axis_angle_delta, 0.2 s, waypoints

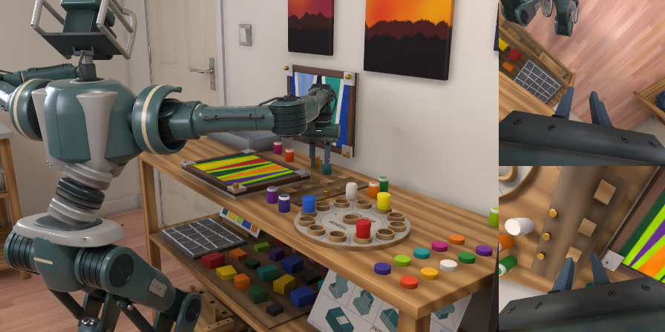R 403 -517 72, -1 1 -100, -14 99 1, 30. L 347 299 123, 0 0 -100, 1 100 0, 30. Base. Camera -1078 -998 541, 86 42 -29, 43 -90 -3

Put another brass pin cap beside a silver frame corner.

right position: -2.6 -4.6 -0.4; rotation: -0.12 -0.03 0.99 4.0
left position: 0.0 0.0 0.0
base: 0.0 0.0 0.0
